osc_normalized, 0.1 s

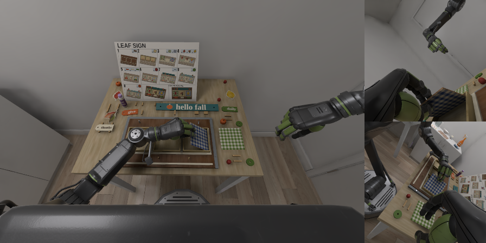R 313 -363 993, -1 -1 -100, 3 100 -1, 28, tips 15 25 124, 24 68 125, 7 68 125, -10 40 66, -21 39 60. L 381 -43 888, 23 -78 -59, -4 59 -80, 0, tips 15 -37 124, 24 -51 125, 6 -52 124, -10 -42 58, -22 -41 53. Base. Head 0 56. Camera 92 -2 1408, 56 0 -83, 0 -100 0

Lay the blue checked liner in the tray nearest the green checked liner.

[0.000, 0.000, 0.000, 0.000, 0.000, 0.000, 0.41, 0.000, 0.000, 0.000, 0.000, 0.000, 0.000, 0.000, 0.000, 0.000, 0.000, 0.000, 0.000, 0.000, 0.000, 0.000, 0.001, 0.018, -0.030, 0.000, 0.000, 0.000, 1.00, 0.000, 0.000, 0.000, 0.000, 0.000, 0.000, 0.000, 0.000, 0.000, 0.000, 0.000, 0.000, 0.000, 0.000, 0.000, 0.000, 0.000, 0.000, 0.000, 0.000]
